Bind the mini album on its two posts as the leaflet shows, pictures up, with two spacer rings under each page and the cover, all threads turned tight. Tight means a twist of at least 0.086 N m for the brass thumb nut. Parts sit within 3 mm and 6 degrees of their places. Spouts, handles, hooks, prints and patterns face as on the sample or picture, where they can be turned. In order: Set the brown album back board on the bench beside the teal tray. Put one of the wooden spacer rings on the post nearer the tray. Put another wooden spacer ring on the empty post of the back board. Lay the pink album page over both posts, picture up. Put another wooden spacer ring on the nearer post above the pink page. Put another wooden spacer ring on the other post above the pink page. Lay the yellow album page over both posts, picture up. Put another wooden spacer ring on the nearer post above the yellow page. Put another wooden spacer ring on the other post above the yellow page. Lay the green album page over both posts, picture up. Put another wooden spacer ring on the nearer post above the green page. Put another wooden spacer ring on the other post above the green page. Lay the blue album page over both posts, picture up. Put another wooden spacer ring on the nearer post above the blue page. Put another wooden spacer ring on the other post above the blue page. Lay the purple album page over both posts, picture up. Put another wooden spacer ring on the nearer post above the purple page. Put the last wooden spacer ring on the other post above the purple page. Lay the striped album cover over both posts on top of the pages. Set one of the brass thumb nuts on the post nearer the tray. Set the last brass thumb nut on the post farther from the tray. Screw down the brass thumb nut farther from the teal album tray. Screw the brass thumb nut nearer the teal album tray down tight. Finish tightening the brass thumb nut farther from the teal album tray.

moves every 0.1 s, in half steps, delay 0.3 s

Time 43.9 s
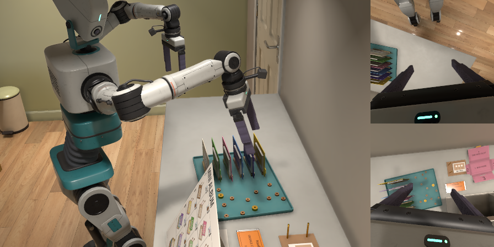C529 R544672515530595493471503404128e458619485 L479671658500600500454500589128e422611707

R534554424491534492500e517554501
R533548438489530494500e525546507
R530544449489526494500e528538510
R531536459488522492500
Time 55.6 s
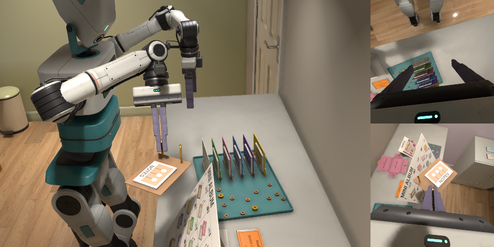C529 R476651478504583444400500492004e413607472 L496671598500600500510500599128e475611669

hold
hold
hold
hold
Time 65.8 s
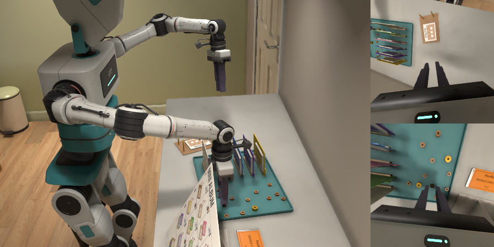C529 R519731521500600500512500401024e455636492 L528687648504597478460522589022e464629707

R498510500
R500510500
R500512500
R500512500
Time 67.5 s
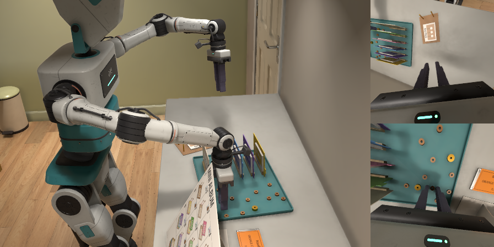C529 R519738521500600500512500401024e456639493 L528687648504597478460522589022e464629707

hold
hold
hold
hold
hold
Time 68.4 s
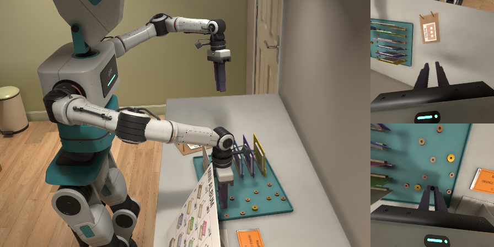C529 R519737521500600500512500401013e456639493 L528687648504597478460522589022e464629707

R455462547
R445462564500498502500
R440466573
R440470581
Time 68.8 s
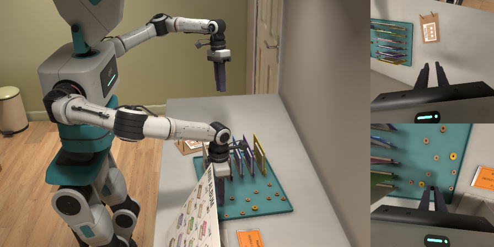C529 R515733525501600500512500401013e454636491 L528687648504597478460522589022e464629707

R445472586502500502500e511470523
R451474590
R454476592
R458478593500498502500
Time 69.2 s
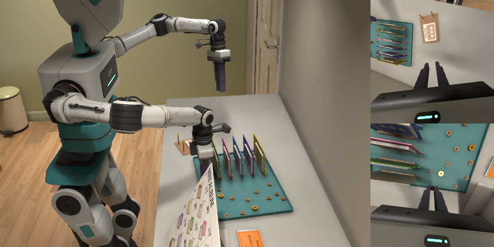C529 R503725540501600499513499401013e453629491 L528687648504597478460522589022e464629707

R464480596
R469482600
R473486600502498500500e528486571
R479488601
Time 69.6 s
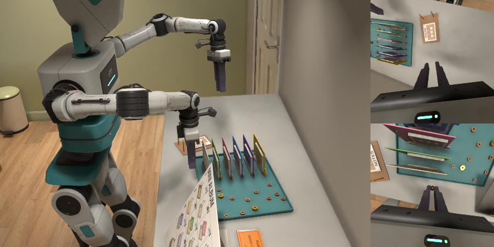C529 R493719560500600500513500401013e458624500 L528687648504597478460522589022e464629707

R485490602
R489496604
R495500601
R500506591
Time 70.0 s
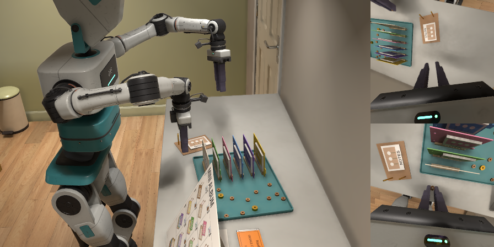C529 R486716582500600500514500401013e464621516 L528687648504597478460522589022e464629707

R504514572
R505518546e503512546
R505518524
R503510508
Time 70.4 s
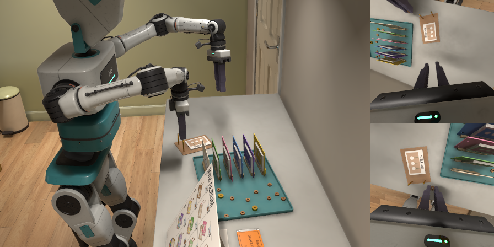C529 R485716604499600500514500401013e468624535 L528687648504597478460522589022e464629707

R500504502
R500502500500498500500
hold
hold
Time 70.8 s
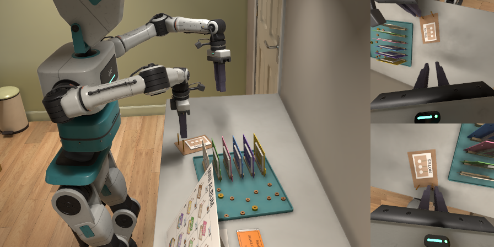C529 R486719611500600500514500401013e469626542 L528687648504597478460522589022e464629707

hold
R496500498
R494502499
R494504497
R494506497
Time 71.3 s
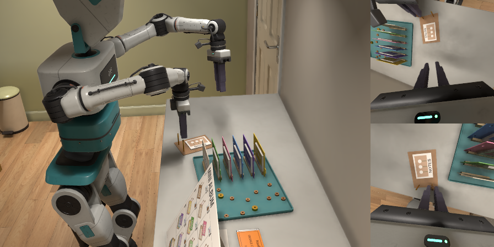C529 R486720611500600500515500401013e469627542 L528687648504597478460522589022e464629707

R494508499
R496510498
R498510500
R500510500
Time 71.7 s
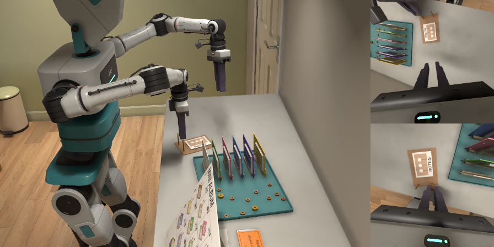C529 R484720610500600500515500401013e469626542 L528687648504597478460522589022e464629707

R500510500
R500510500
R500510500
R500508500
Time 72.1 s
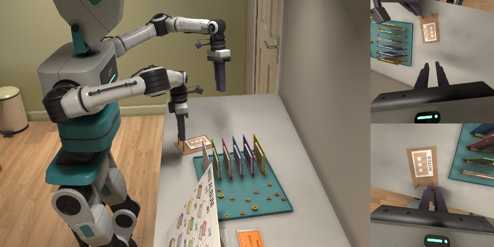C529 R484722610500600500515500401013e469628542 L528687648504597478460522589022e464629707

hold
hold
hold
R500506500
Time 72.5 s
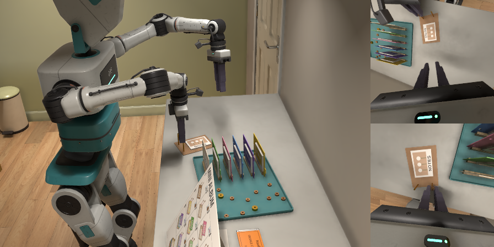C529 R484725610500600500515500401013e469629542 L528687648504597478460522589022e464629707

R500512500
R500520500
R500528500
R500534500
R500534502
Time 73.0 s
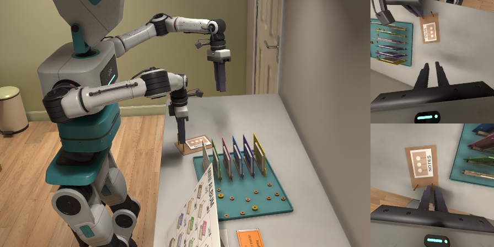C529 R484726610500600500515500401013e469630542 L528687648504597478460522589022e464629707

R500532500
R502526500
R500518500
R500510500500500500511
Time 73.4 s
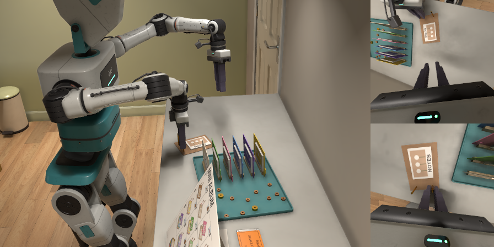C529 R484733610500600500515500401013e470634544 L528687648504597478460522589022e464629707

R500506500
R500502500
hold
hold
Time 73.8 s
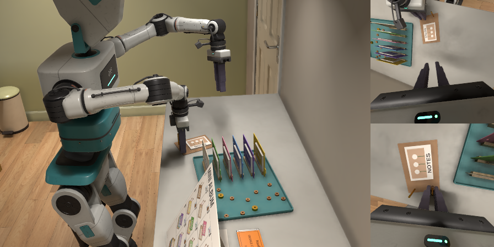C529 R484737610500600500515500401013e470636544 L528687648504597478460522589022e464629707

hold
R500498500
R500484500
R500466500
R500444500
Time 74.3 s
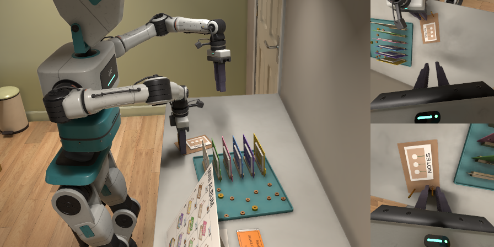C529 R484737610500600500515500401024e470637544 L528687648504597478460522589022e464629707

R500424500
R500408498500502500500e490442485
R497404492500504500500
R493408473502510502500
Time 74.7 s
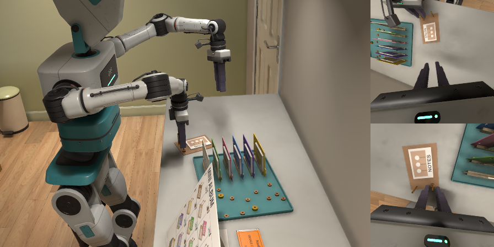C529 R484728610500600500515500401024e470632543 L528687648504597478460522589022e464629707

R489414453504518504500
R491426435505526506500
R494438424505532506500
R500450422507534505500e468472413
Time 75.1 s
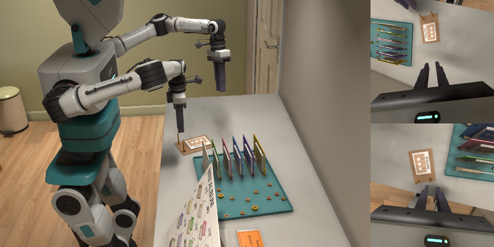C529 R483707606500600502509502400024e467620537 L528687648504597478460522589022e464629707

R503460421507534507500e465478417
R508470425505536510500e468492425
R514476426505536510500e468500431
R520482429503534508500
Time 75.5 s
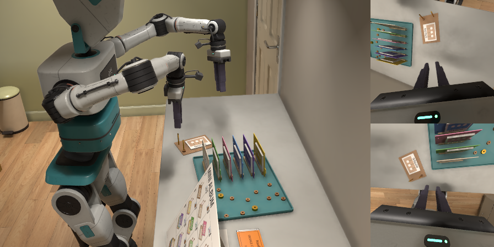C529 R482694590497600507485507401024e461612518 L528687648504597478460522589022e464629707

R527488433503534508500
R531492434505534510500
R535498436505536510500
R541504437503536510500
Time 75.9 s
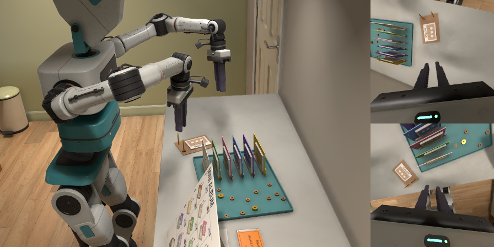C529 R486689574494599513459509409024e454611502 L528687648504597478460522589022e464629707

R546510441503534510500
R550518446503534510500
R557526448503534510500e508518499
R561540449503534512500
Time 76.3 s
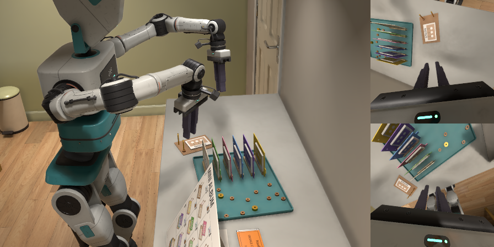C529 R494689560491598519435508424024e450615493 L528687648504597478460522589022e464629707

R563552455501532510500
R559572465501526508500
R550584476501520506500
R531596487500512504500
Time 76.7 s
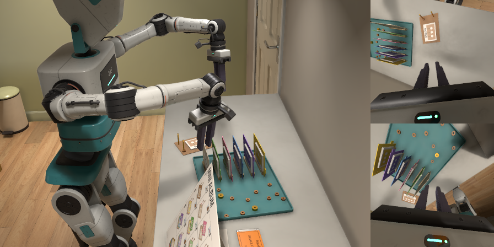C529 R506696548487596524417503444024e451620492 L528687648504597478460522589022e464629707

R513600495
R504590500e509538509
R502574500
R502552502
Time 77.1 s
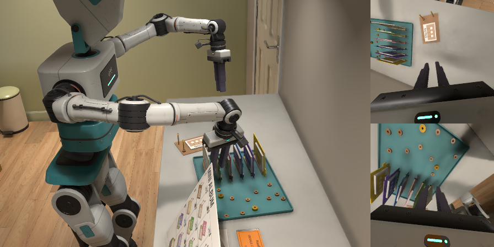C529 R515715544486595527411499455024e457632497 L528687648504597478460522589022e464629707

R500534502
R500516500
hold
hold
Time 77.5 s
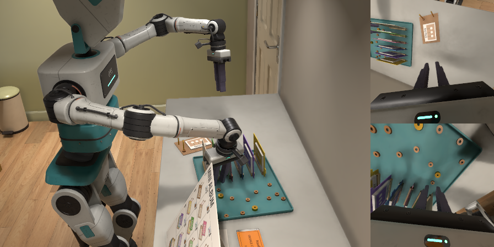C529 R516730544486595526411500455024e459640499 L528687648504597478460522589022e464629707

R500510502
R500520502
R500524502
R500520500
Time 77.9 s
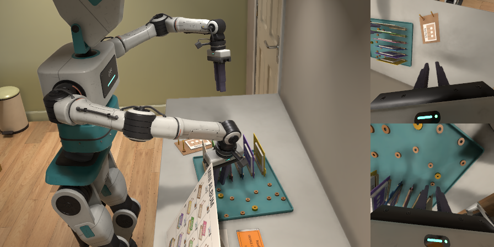C529 R516731544486596526411500455024e460641499 L528687648504597478460522589022e464629707

R502512500
hold
hold
R498500500500500500476
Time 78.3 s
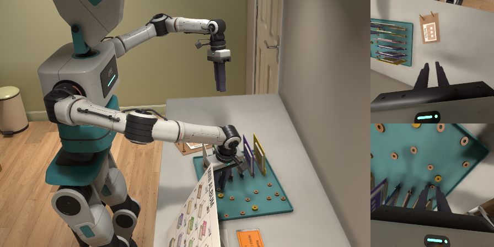C529 R516736544486595526411500455024e460644500 L528687648504597478460522589022e464629707

hold
hold
hold
hold
hold
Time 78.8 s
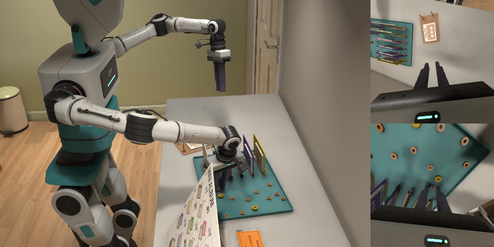C529 R516736544486595526411500455024e460644500 L528687648504597478460522589022e464629707

R500498500
R500484500
R500466500
R502442500
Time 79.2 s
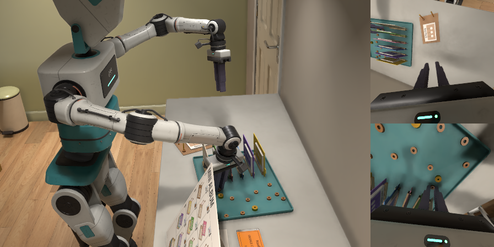C529 R516736544486595526411500455013e460644500 L528687648504597478460522589022e464629707

R500424500
R500410500
R498404504e492446497
R496410521
